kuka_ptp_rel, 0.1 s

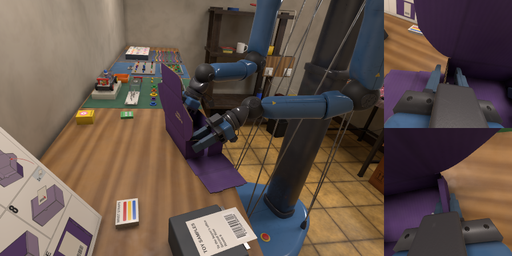R joints -19 -5 99 -9 -68 19, 491 -104 24, 46 1 -89, 3 -100 0, 13. L joints -26 -15 98 -46 -33 54, 503 104 59, 88 0 -47, 0 -100 0, 35. Torso joints 756. Base. Camera 752 642 441, -35 -80 -48, -93 37 7

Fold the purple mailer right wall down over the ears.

R: PTP_REL {A1 0.00, A2 -0.07, A3 0.10, A4 0.01, A5 0.00, A6 -0.01}
R: GRIP(4.2)
L: PTP_REL {A1 -0.72, A2 -1.15, A3 2.59, A4 0.92, A5 -1.50, A6 -1.03}
